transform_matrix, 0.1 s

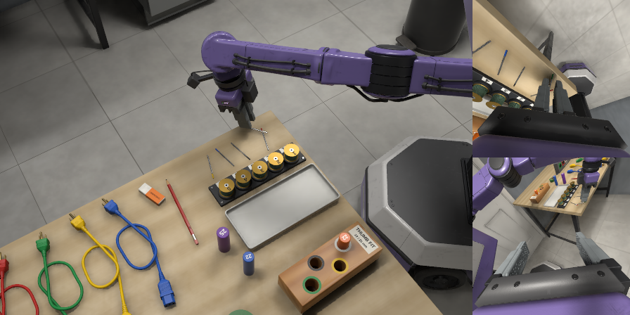R 415 -82 209, 6 87 -50, 95 -20 -23, 94. L 632 210 30, -25 7 -97, -27 -96 0, 13. Camera 533 997 1061, 9 -55 -83, -99 -12 -3
right matrix: 0.296 0.953 0.064 0.415 0.458 -0.201 0.866 -0.082 0.838 -0.227 -0.496 0.209; gripper: 0.094
left matrix: 0.931 -0.267 -0.250 0.632 -0.257 -0.964 0.070 0.210 -0.260 0.000 -0.966 0.030; gripper: 0.013

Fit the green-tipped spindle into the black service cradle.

right matrix: 0.296 0.953 0.065 0.415 0.457 -0.201 0.866 -0.082 0.839 -0.227 -0.495 0.209
left matrix: 0.930 -0.272 -0.249 0.632 -0.262 -0.962 0.071 0.210 -0.259 -0.001 -0.966 0.015
